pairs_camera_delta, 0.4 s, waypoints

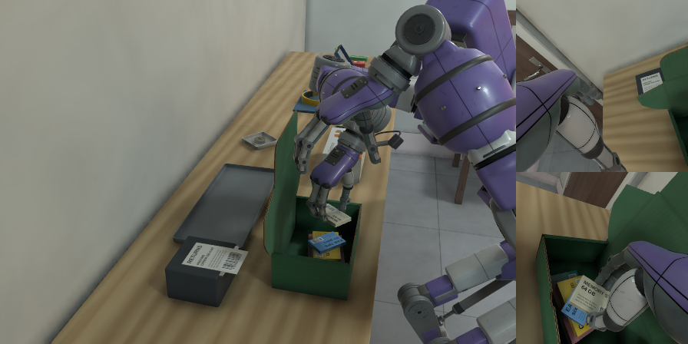R 158 83 1136, 2 89 46, -83 27 -49, 40, tips 15 18 124, 24 74 125, 7 74 125, -10 42 56. L 126 -21 834, 1 89 46, 100 -5 7, 96, tips 15 12 123, 21 -106 124, 4 -106 125, -13 -107 122. Base. Camera 720, -1 -89 -46

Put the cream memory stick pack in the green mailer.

R: position x=-7 y=+8 z=-15 rotation rx=-0.4 ry=+4.1 rz=+2.3 grip=-14 thumb thumb_x=+1 thumb_y=+11 thumb_z=-2 index index_x=-1 index_y=-5 index_z=-1 middle middle_x=+0 middle_y=-5 middle_z=-1 ring ring_x=+0 ring_y=+0 ring_z=+0 | L: position x=+0 y=+0 z=+0 rotation rx=+0.1 ry=+0.0 rz=+0.0 | base forward=-1 left=+0 turn_left=+0.0
